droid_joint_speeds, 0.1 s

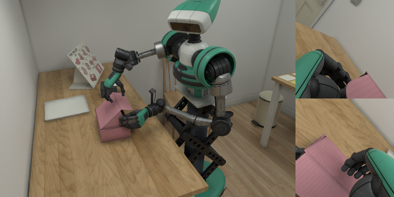R joints 76 21 -61 102 54 -104 58, 471 1 1039, -23 -5 -97, 96 14 -24, 54, tips 15 12 125, 21 82 125, 4 82 125, -13 82 122, -27 84 109. L joints -6 13 -36 121 -72 -60 153, 476 103 967, 94 -31 -14, -32 -94 -6, 0, tips 15 -37 124, 21 -51 124, 4 -51 125, -12 -48 121, -27 -52 109. Torso joints 284. Base. Camera 685 1074 1605, -30 -83 -47, -94 35 -2

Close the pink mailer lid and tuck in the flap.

[-0.15, 0.11, -0.13, 0.27, -0.27, 0.09, 0.20, 0.43, 0.000, 0.000, 0.000, 0.000, 0.000, 0.000, 0.000, 0.000, 0.000, 0.000, 0.000, 0.000, 0.000, 0.000, 0.000, 0.00, 0.00, 0.00, 0.00, 0.00, 0.00, 0.00, 1.00, 0.011, -0.049, -0.026, -0.002, 0.010, -0.015, 0.000, 0.000, 0.000, -0.004, 0.008, -0.010, 0.000, 0.000, 0.000, 0.000, 0.000, 0.000, 0.00]
